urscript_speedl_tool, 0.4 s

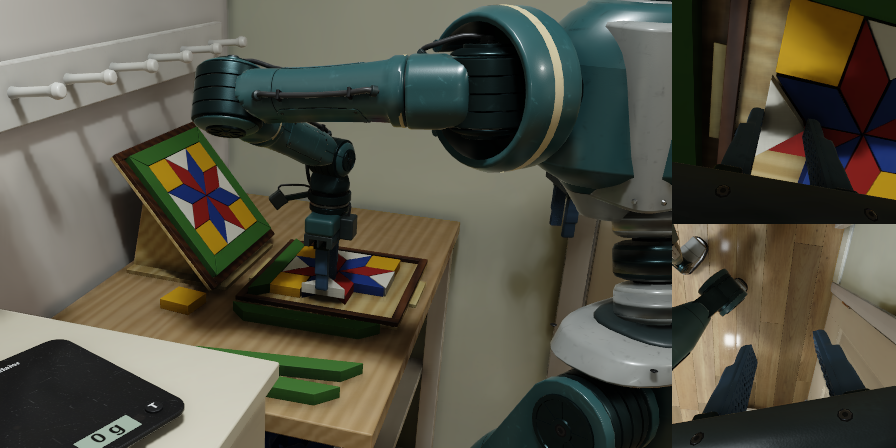R 427 458 1286, -1 100 0, -7 0 100, 52. L 5 523 1160, 0 100 0, 28 0 96, 37. Base. Camera 567, 1 35 94, 100 -4 0

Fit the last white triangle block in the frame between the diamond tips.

speedl(in_tool([0.000, 0.000, 0.000, 0.00, 0.00, 0.00]), a=5) # right
rq_move(135) # right
speedl(in_tool([0.000, 0.006, 0.017, 0.00, 0.00, 0.00]), a=5) # left
rq_move(178) # left
set_base([0.000, 0.000, 0.000])
